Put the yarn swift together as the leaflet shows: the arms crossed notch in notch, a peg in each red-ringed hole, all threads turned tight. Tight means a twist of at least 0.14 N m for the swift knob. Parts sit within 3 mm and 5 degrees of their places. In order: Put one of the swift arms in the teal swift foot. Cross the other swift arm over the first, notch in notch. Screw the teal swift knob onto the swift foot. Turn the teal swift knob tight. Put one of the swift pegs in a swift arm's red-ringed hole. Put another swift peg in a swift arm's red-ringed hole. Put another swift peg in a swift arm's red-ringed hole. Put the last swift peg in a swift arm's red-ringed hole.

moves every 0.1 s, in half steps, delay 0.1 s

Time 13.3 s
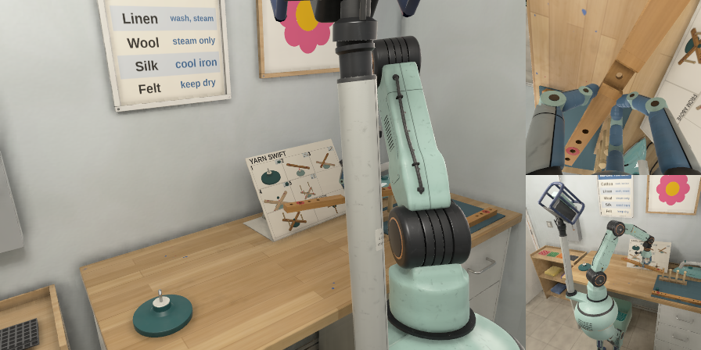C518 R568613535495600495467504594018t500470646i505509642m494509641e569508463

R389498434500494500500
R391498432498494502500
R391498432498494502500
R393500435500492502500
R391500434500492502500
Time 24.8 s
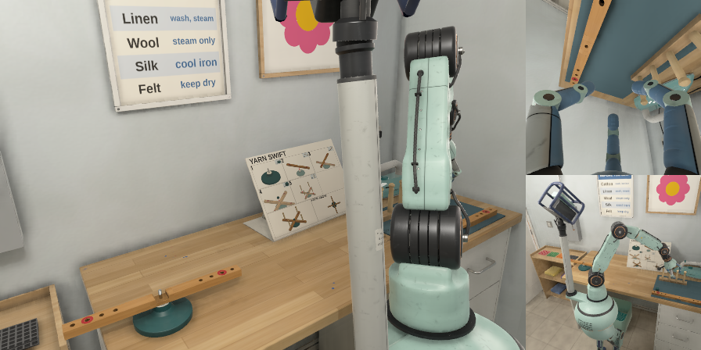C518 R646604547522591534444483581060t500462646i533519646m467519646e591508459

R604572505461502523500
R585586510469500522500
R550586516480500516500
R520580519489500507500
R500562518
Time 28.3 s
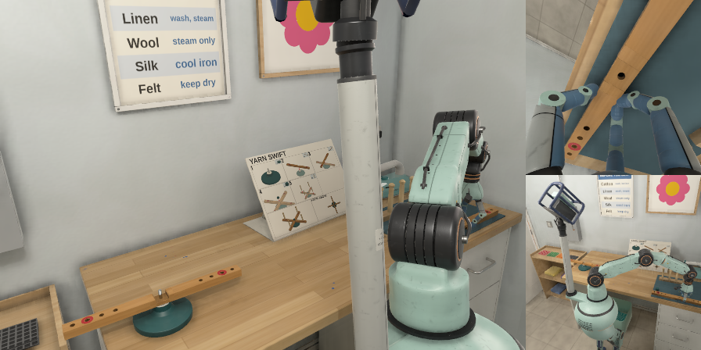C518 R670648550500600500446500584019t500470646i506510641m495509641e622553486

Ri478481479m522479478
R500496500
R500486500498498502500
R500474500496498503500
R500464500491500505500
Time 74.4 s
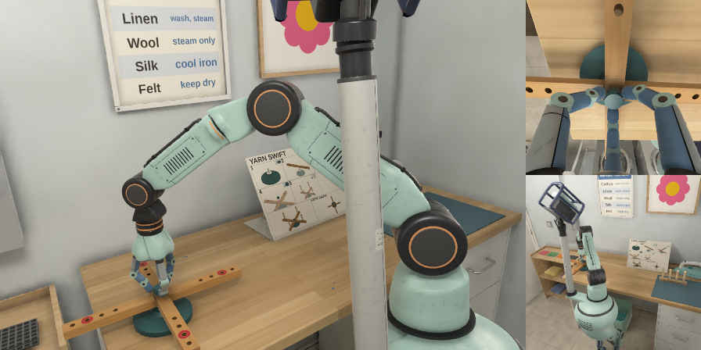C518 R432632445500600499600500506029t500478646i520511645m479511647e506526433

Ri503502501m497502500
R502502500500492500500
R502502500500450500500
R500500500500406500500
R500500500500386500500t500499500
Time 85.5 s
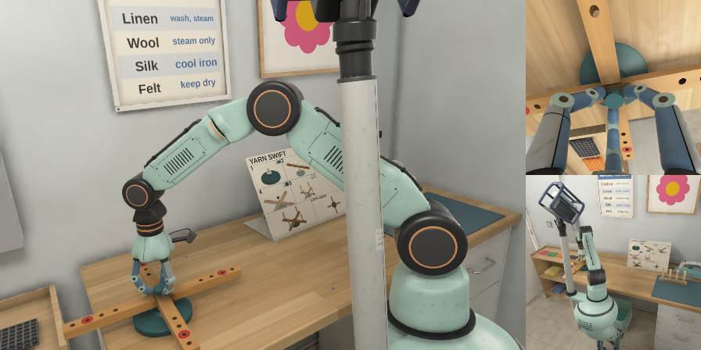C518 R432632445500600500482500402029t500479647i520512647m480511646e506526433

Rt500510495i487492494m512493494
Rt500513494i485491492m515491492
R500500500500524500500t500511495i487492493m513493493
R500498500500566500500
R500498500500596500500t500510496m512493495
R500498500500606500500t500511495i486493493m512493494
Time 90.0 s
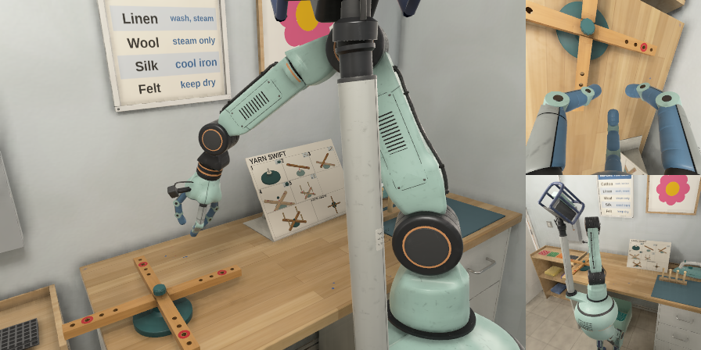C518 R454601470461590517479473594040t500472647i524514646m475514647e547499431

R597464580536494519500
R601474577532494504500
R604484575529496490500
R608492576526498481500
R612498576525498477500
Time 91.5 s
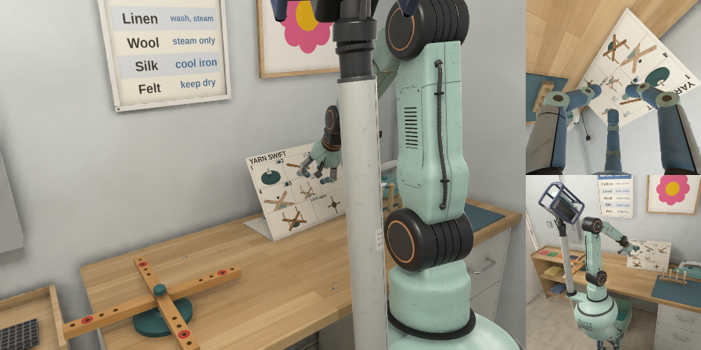C518 R542591529484577561441443557040t500472647i524514646m475514647e569493421

R618518573478498469500
R616524571471496472500
R615528568468494478500
R615534566467494486500
R613536562471494492500
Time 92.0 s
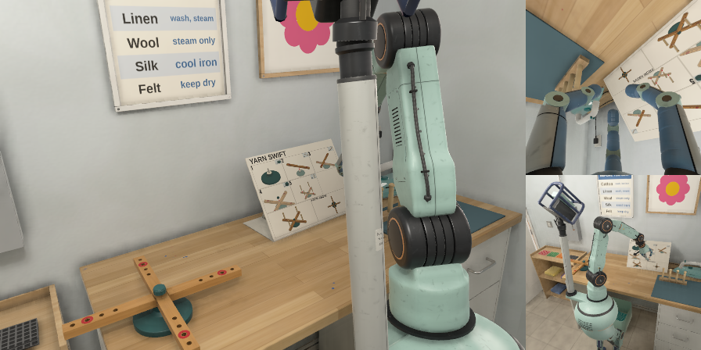C518 R573597546502590544427472562040t500472647i524514646m475514647e569498443

R608538560476492495500
R584536553484494496500
R561536548492496499500
R529530540
R503524529
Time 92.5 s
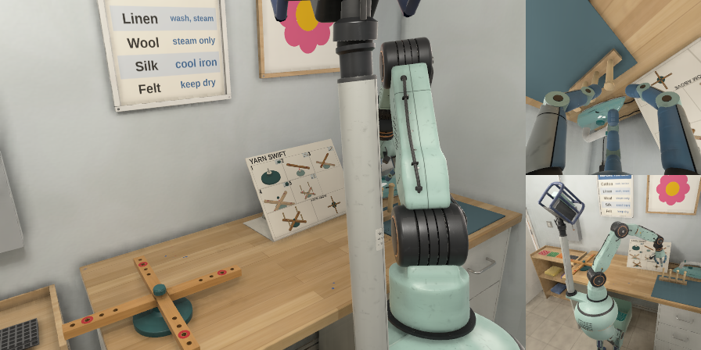C518 R599607561503597525422487561040t500472647i524514646m475514647e579511467

R494514515
hold
hold
hold
R504520502
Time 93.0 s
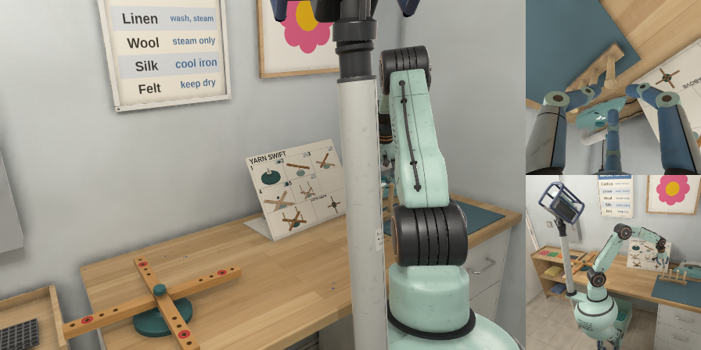C518 R599610565504597526422486561040t500472647i524514646m475514647e580514471

R508538503500502500500
R508544503
R504542502t500505500i496498500m504498500
R502540500
R500530500t500502500i499499500m502499500
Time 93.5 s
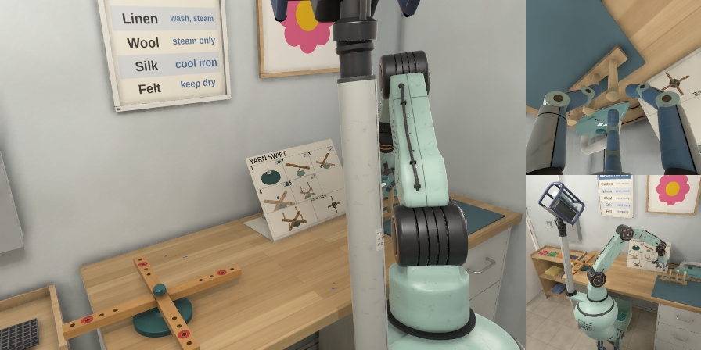C518 R600619565504597526423486562038t500473647i524514646m476514647e581517474

R500516500t500505498i494497498m506497498
R500506500t500501500i500499500m501500500
Rt500505498i494497498m506497498
Rt500503501i498499501m502499501
Rt500504501m503498501
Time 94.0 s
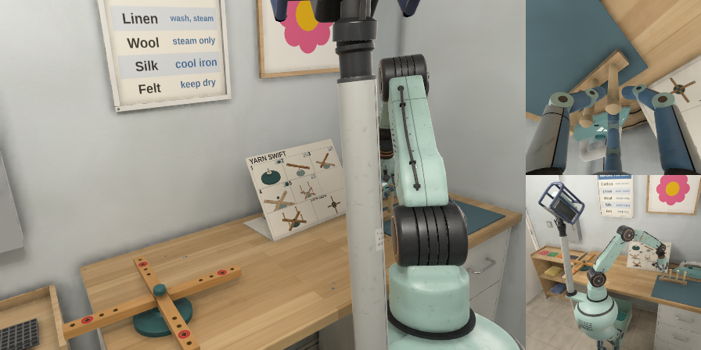C518 R600623565504597526423486562027t500479646i519511646m481511646e581519476

Rt500503501i498499501m502499501
Rt500505500i497498500m504498500
Rt500505500i496498500m504497500
Rt500505500i496498500m504497500
Rt500501500i500499500m501499500
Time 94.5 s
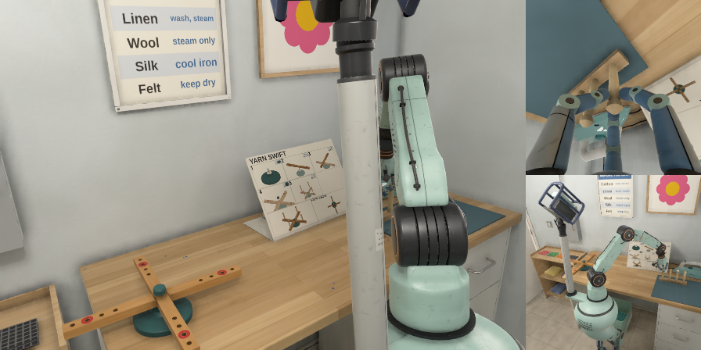C518 R600623565504597526423486562016t500485647i515509646m486509647e581519476

Rt500506497i493495496m508495496
Rt500512493i485491491m516491490
Rt500516490i480489487m520489486
Rt500515491m519489487
Rt500514492m518489488
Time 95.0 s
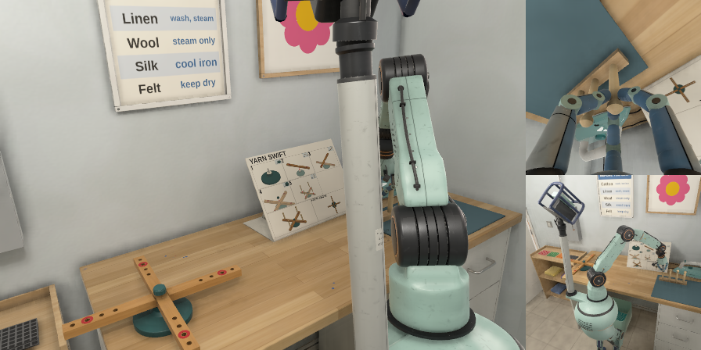C518 R600623565504597526423487562012t500488646i513508646m488507646e581519476

hold
hold
R500488500
R500476500
R500470500
R500470500
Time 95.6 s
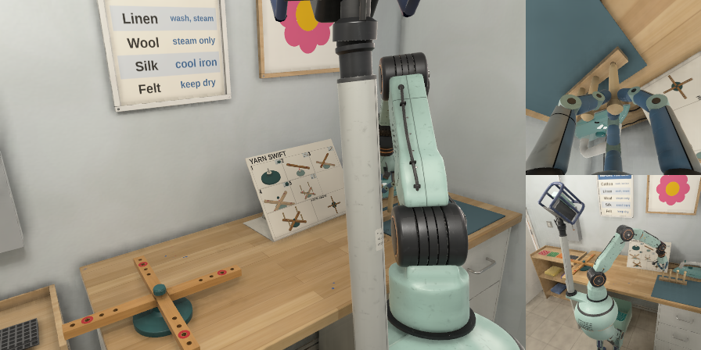C518 R600620565504597526423486562012t500488646i513508645m488507646e581518475

R500468500
R500466498
R500478500
hold
hold
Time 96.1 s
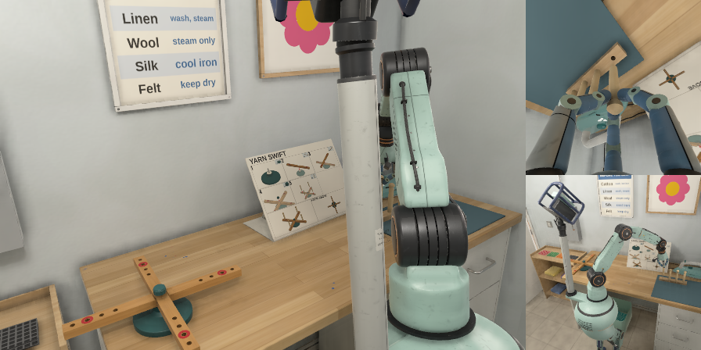C518 R600612565504597526423486562012t500488646i513508645m488507646e580515472

R500500500
R502498496
R508490483
R510478469
R494466453500496498500
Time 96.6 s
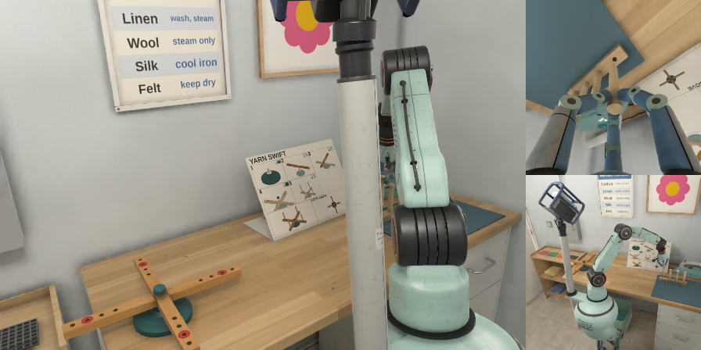C518 R601611563504596526423486562012t500488646i513508645m488507646e580514471

R468460446502494496500
R427464457511490495500
R391472471517484494500
R376476477523480495500
R376478477526480499500
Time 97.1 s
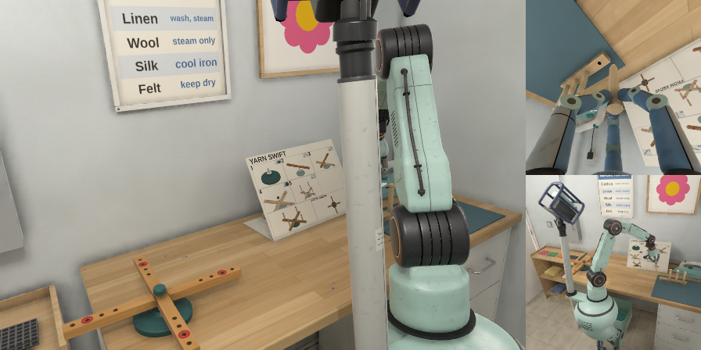C518 R584602553505593536416484552012t500488646i513508645m488507646e573504455

R377480471528478501500
R377482467530476504500
R376484461527474507500
R380488457521472509500
R383490453513472508500
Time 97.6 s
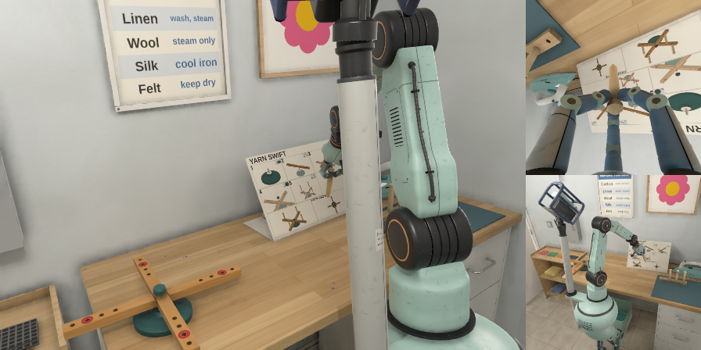C518 R550597545493581559408472528012t500488646i513508645m488507646e566497438

R382494447507472507500
R384496440501472504500
R387498436498470504500
R387500434498470504500
R387500432498470504500
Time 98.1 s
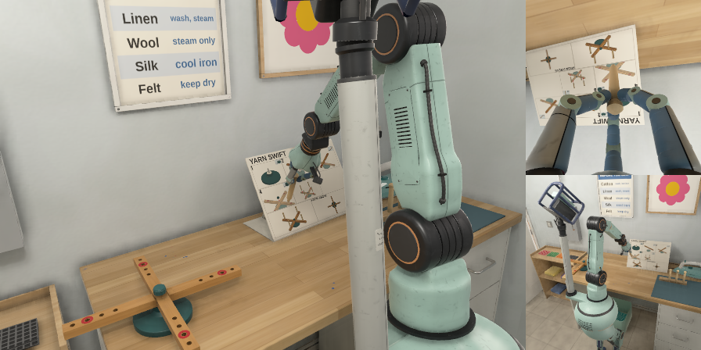C518 R519595529474577558406467502012t500488646i513508645m488507646e565495430

R386500430498468502500
R386502430498468502500
R388502430498468504500
R386502430498468504500
R384500429498468502500
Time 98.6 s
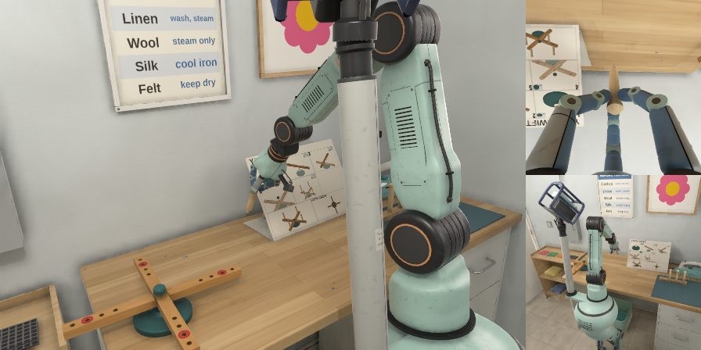C518 R489595511457577547410465475012t500488646i513508645m488507646e563495429

R388500430500470502500
R388500430500470502500
R388502428500470502500
R388502426500470504500
R390502424501470504500
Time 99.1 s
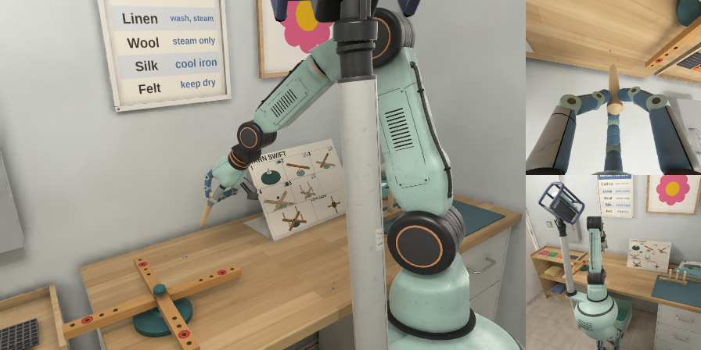C518 R458595492445577534420465451012t500488646i513508645m488507646e554497432

R397502421500472500500
R400502415499472496500
R402502411493474489500
R404504408490474481500
R411504406489474472500
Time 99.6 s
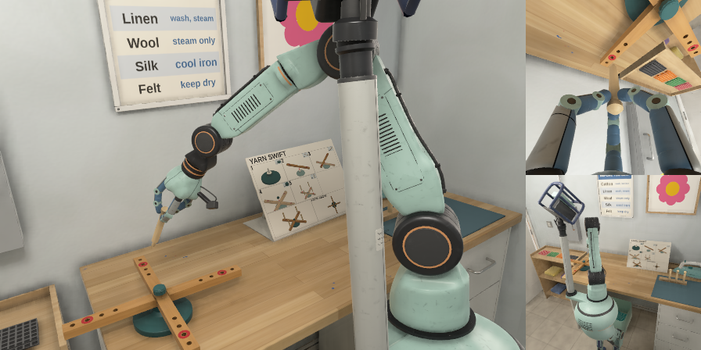C518 R431596469443580518433467434012t500488646i513508645m488507646e540502433

R413504401490476467500
R416504397492476465500
R420506396494478467500
R426506398495482471500
R429508403497484475500
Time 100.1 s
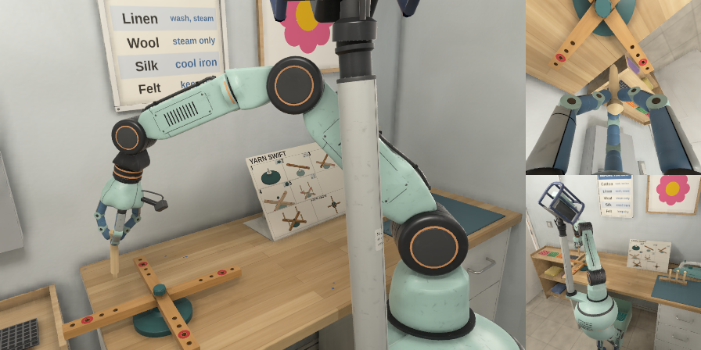C518 R409597441469595502440482422012t500488646i513508645m488507646e516516429

R441514420500488486500
R453522436501492492500
R472530462
R488532484
R498520498
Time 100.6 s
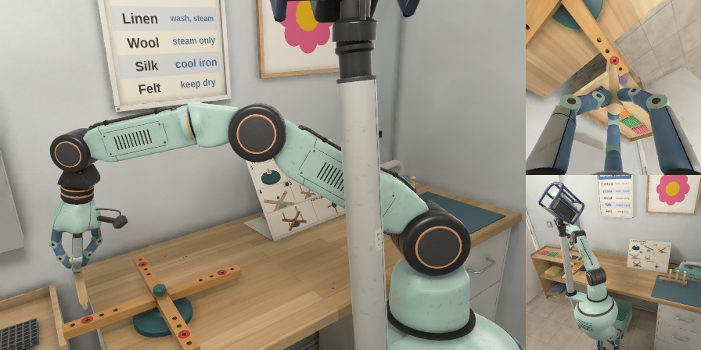C518 R397603424479598500445488417012t500488646i513508645m488507646e497535421

hold
hold
hold
R500508500
R502516498498500498500
R502518498
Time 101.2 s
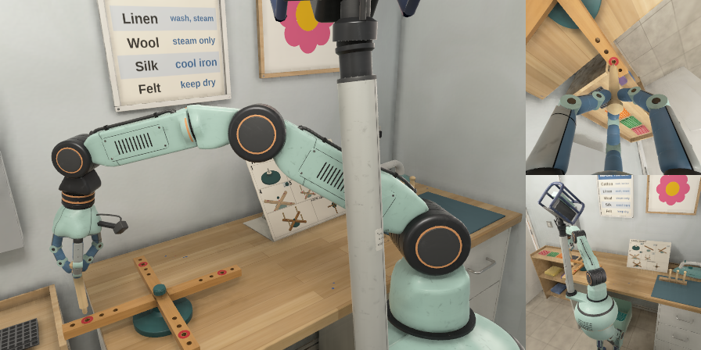C518 R397605424479598499445487417012t500488646i513508645m488507646e497535421

R500514500
R500512500
R500510500
R500510500t501513493m519490488
R500510500
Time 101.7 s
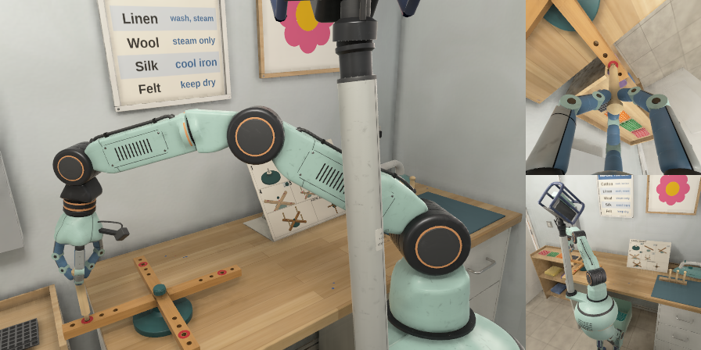C518 R397609424480598499445487418012t500488646i513508645m488507646e496536421

R500506500
hold
hold
R500506500
R500512500
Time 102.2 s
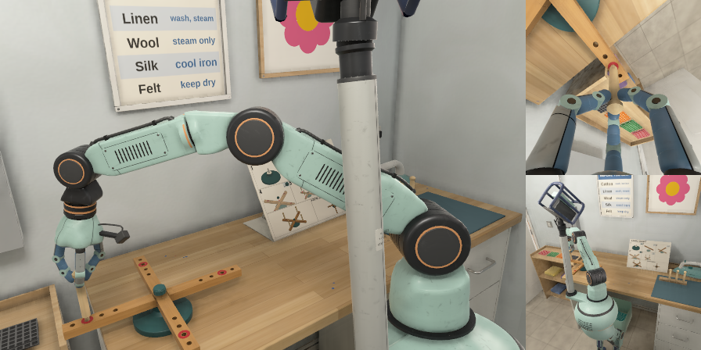C518 R397610424480598499445487418012t500488646i513508646m488507646e496537421

R500514500
R500512500t501510495i485492491m514492492
R500508500t500503499i495497498m505497498
Rt500499500i501500500m499501500
Rt500497500i503502500m497502500
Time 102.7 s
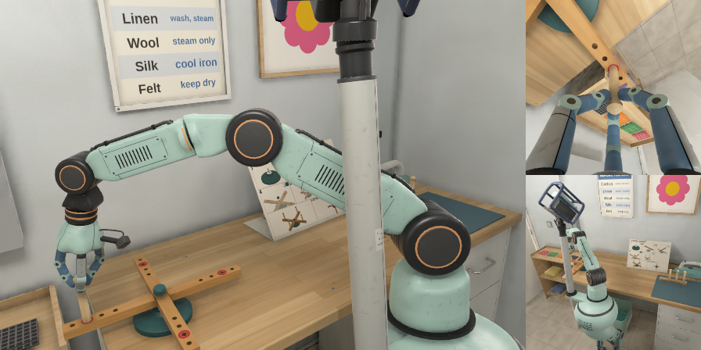C518 R397613424480598499445487418013t500487646i514508646m487507646e496537421

Rt500496500i504503500m496502500
Rt500488500i509506500m491505500
Rt500490500i507504500
Ri504502500m495503500
hold
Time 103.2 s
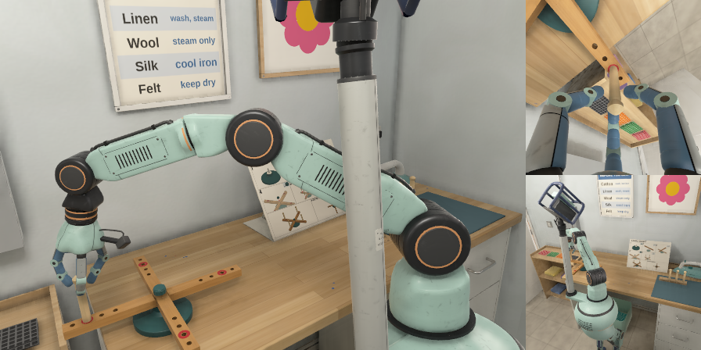C518 R397613424480598499445487418034t500475646i522513646m479512646e496537421

hold
hold
Ri500500501
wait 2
R502480502t500498500i501501500m498501500
R503458506
R515442522500504502500
R529436542499506506500
R548450570500510514500
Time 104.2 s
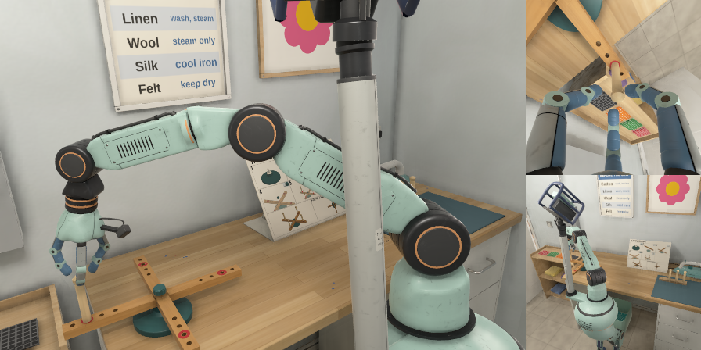C518 R399606426479598499444487418039t500473646i524514647m476514646e498534422

R565466595501516524500
R576476606502520532500
R576480602504520535500
R578484600508520537500
R581486599510522535500
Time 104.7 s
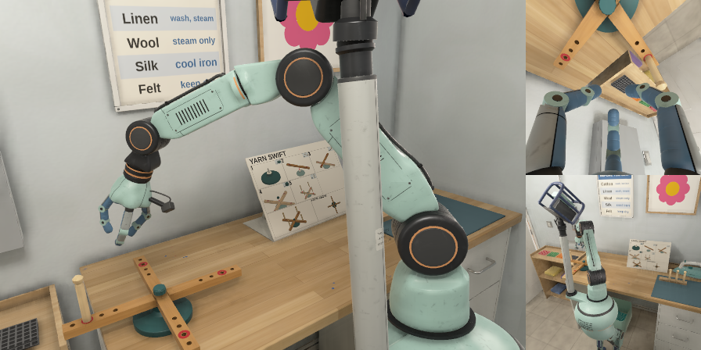C518 R415596450456590505437473427039t500472646i524514647m476514646e523511431

R585488595510524531500
R589490594509526527500
R592490590506526517500
R594492586503526506500
R599494583502526500500
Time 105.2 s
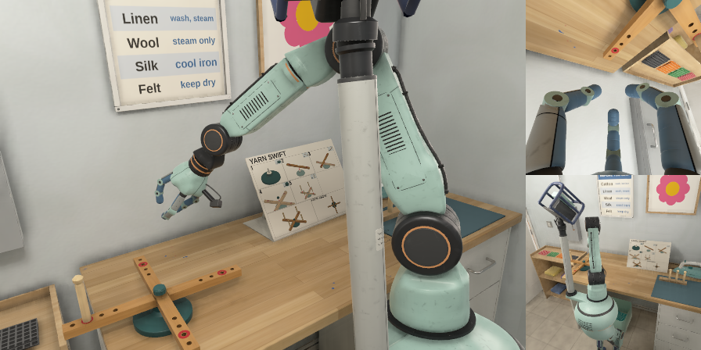C518 R438592476437574524431461439039t500472646i524514647m476514646e545500432

R603498579498528498500
R608500576499528496500
R610500572499528496500
R610500572499530496500
R612500572499530496500
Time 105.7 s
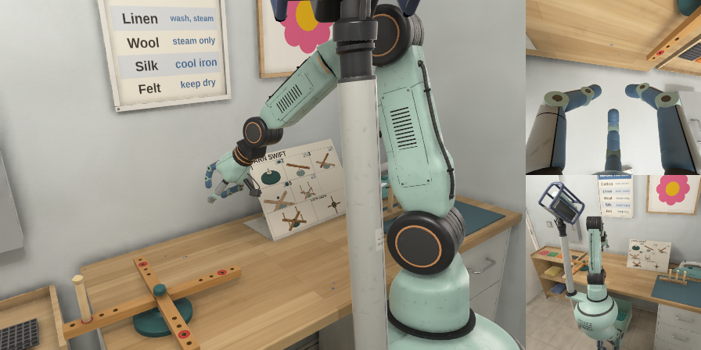C518 R466591497445574539418461458039t500472646i524514647m476514646e559496430

R612502572499530496500
R612502572500532496500
R610502572500532496500
R610500572500530496500
R612500574500530496500
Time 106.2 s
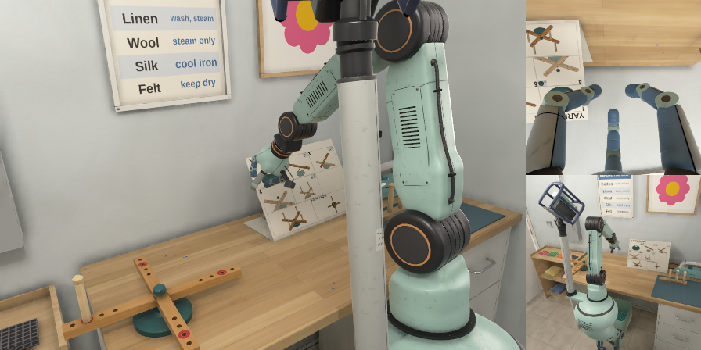C518 R496591515459575552409462483039t500472646i524514647m476514646e565494426

R614500574500532496500
R614502572502532496500
R614502570502530496500
R618504571503530494500
R617506569500530496500
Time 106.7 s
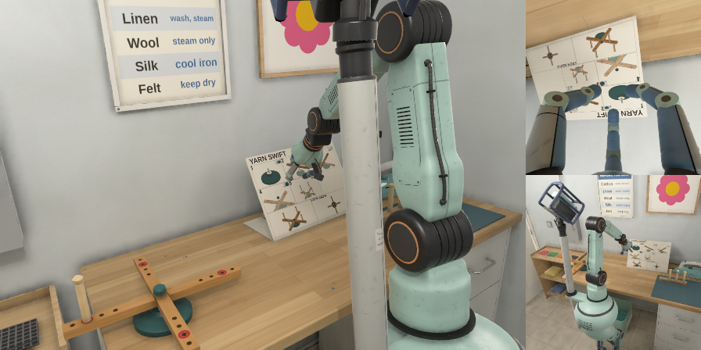C518 R526591534476575562407464508039t500472646i524514647m476514646e566495428

R617510565499530496500
R620512559497528496500
R624514555489528493500
R624518554479528493500
R623520551472526495500
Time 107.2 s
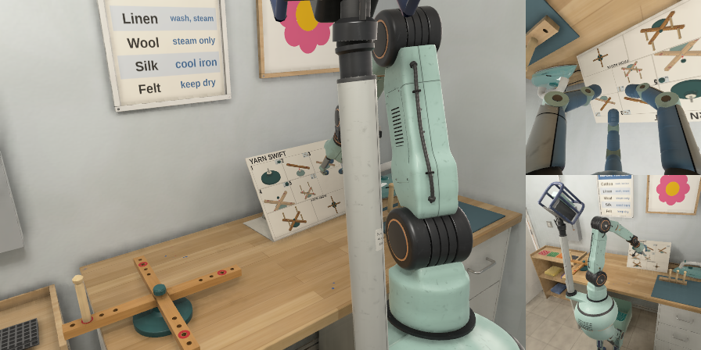C518 R558594550495578563411468533039t500472646i524514647m476514646e567497438

R623524547468524496500
R624526541466522500500
R624528539466522502500
R618528537471520505500
R610528536479516506500
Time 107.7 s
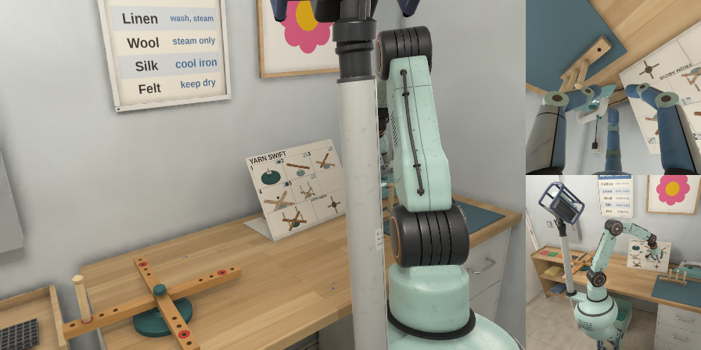C518 R592601560506593537421482558039t500472646i524514647m476514646e575506459

R593528533487510504500
R569528533494506501500
R533526530498504500500
R505524527
R494514515
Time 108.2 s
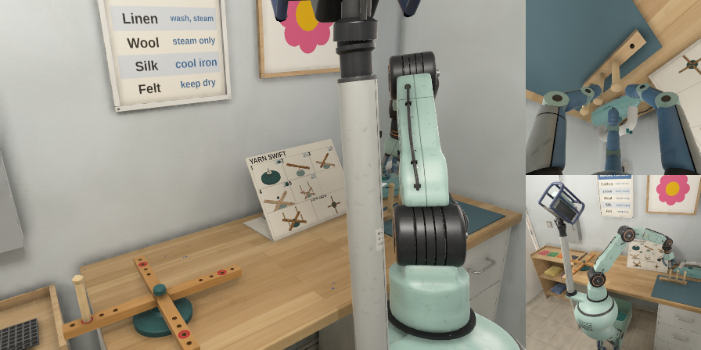C518 R613608569505597525427487567039t500472646i524514647m476514646e586518475

hold
hold
R500500500
R500504502
R499518508
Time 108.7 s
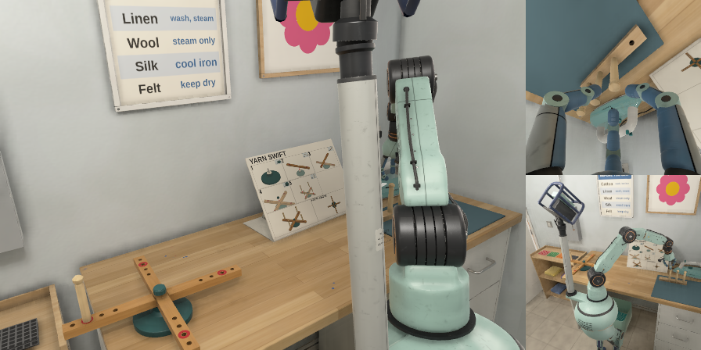C518 R613610571506597525427487567039t500472646i524514647m476514646e586520477

R501534512
R501542512
R501544508t500504500i496498500m504498500
R502538502
R500532500t500502500i499499500m501499500
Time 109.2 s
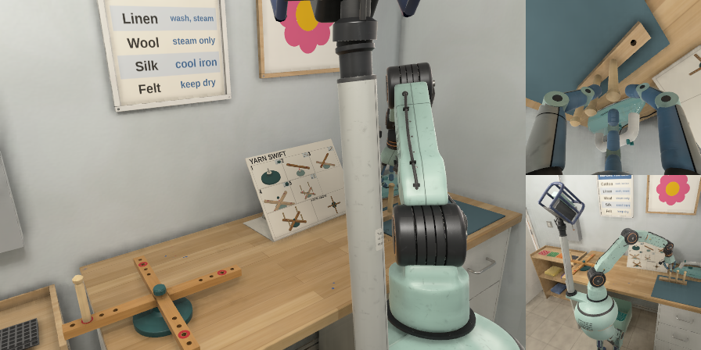C518 R613619573506597525427487567038t500473646i523514647m477514646e587524481

R500516500t500504499i494496498m505497498
R500506500t500499500i499499499m500499500
Rt500505498i492495496m507496497
Rt500503501i498499501m502499501
hold
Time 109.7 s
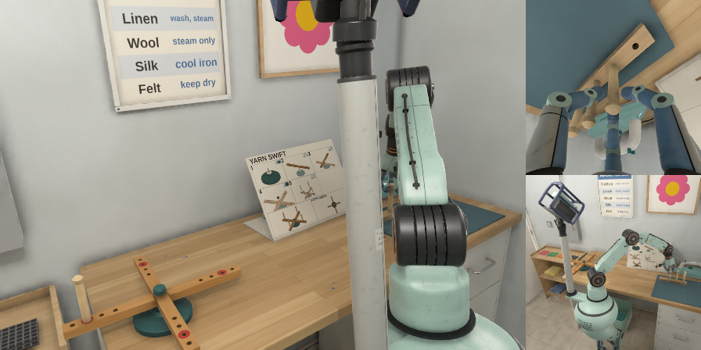C518 R613623573506597525427487567027t500477646i518510645m481511645e587526482

Rt500502501i500500502m501500502
Rt500504501i497498501m503498501
Rt500505500i496498500m504498500
Rt500505500i496497500m504497500
Rt500506500i495497500m505497500
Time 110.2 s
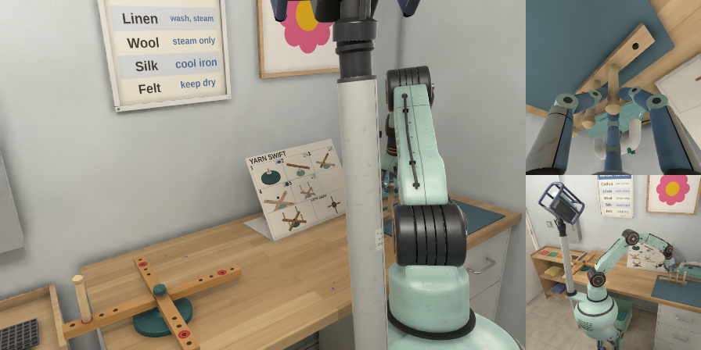C518 R613623573506597526427487567017t500483647i514508647m485509647e587526482

Rt500504498i495497497m505497497
Rt500509494i488493492m512493492
Rt500515491i481489487m519489487
Rt500516491i480489487m519489487
Rt500515492i481489488
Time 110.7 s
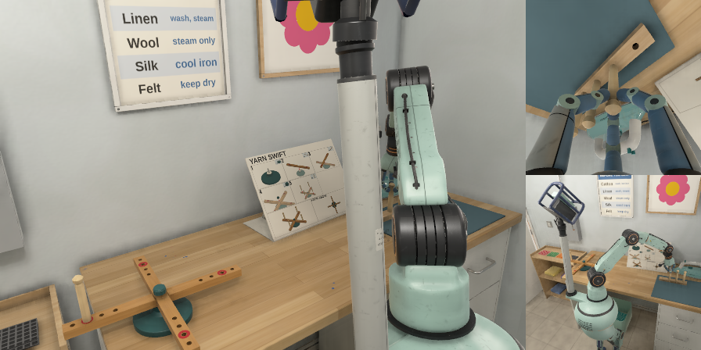C518 R613623573506597525427487567012t500486646i512507646m487507646e587526482

Rm519490488
hold
hold
R500488500
R500476500
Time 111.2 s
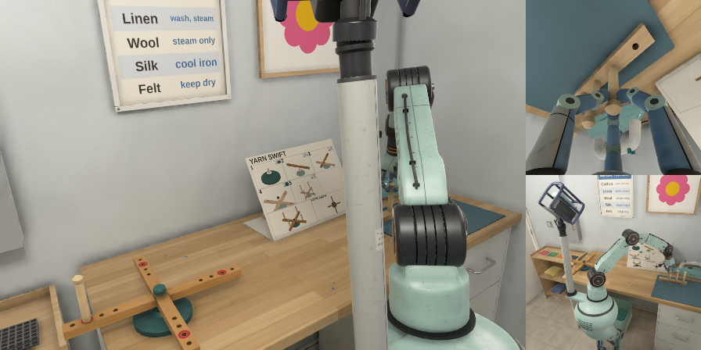C518 R613623573506597525427487567012t500486646i512507646m488507646e587526482

R500470500
R500468500
R500466500
R500466500
R500478500
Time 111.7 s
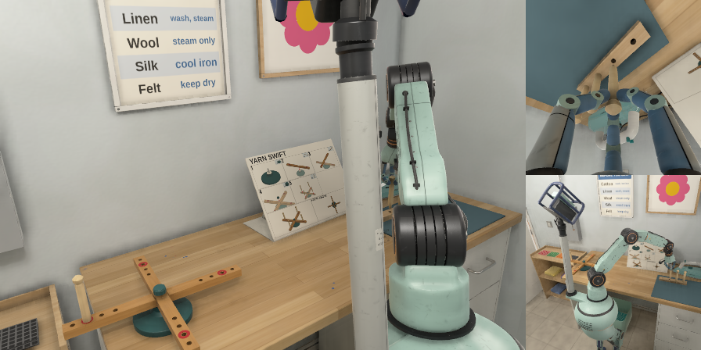C518 R613615573506597526427487567012t500486646i512507646m488507646e586523480

hold
hold
hold
hold
R508490485
R512478469
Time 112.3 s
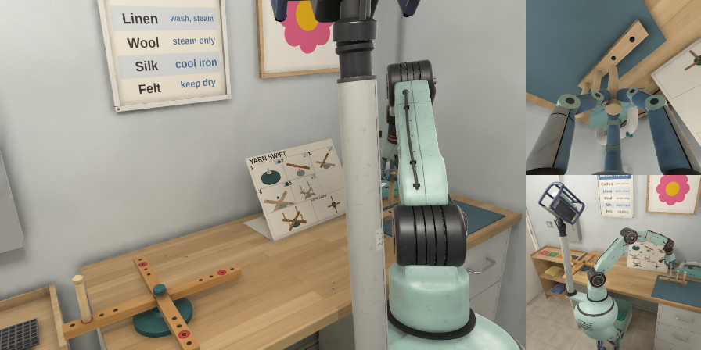C518 R613612573506597526427487567012t500486646i512507646m488507646e586522479

R497460459500496498500
R471450460502492496500
R432448478509490495500
R400454496517486494500
R387458504523484493500
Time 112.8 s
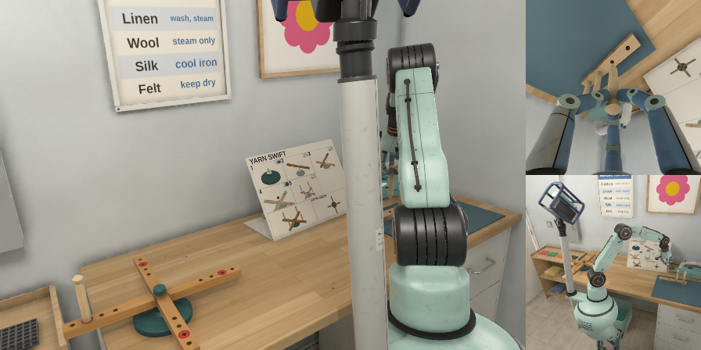C518 R607602565507595529424486563012t500486646i512507646m488507646e581512468

R380458506527482493500
R379460499531480496500
R380462493532478500500
R383466486528478501500
R382472479526476503500
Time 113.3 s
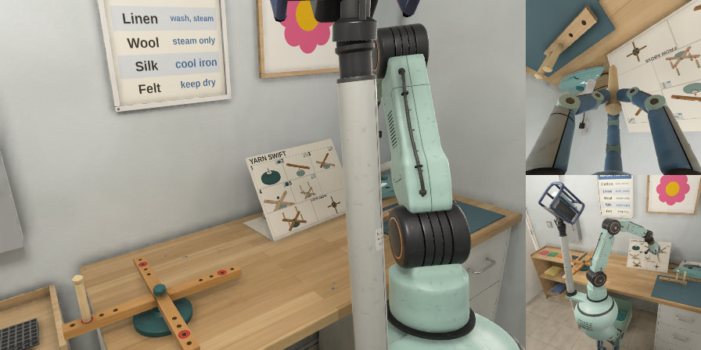C518 R575591566505584554413477544012t500486646i512507646m488507645e569503453

R379476469518474504500
R384482462510474503500
R387488454504474502500
R388492446500474502500
R389496438498474502500
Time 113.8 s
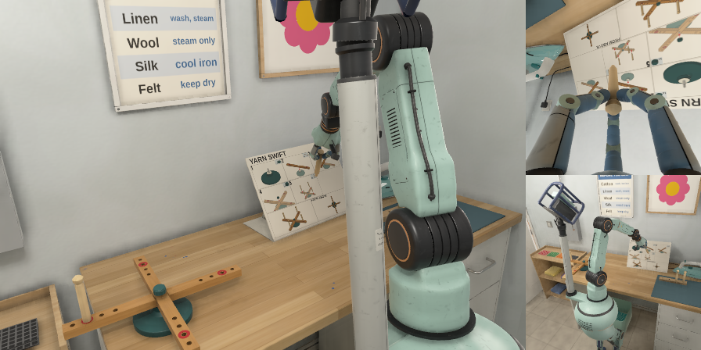C518 R543584558489575565407470519012t500486646i512507646m488507645e565498441

R393500435496472501500
R393500433496472501500
R395500435498472502500
R395502435498472502500
R391502432498472502500
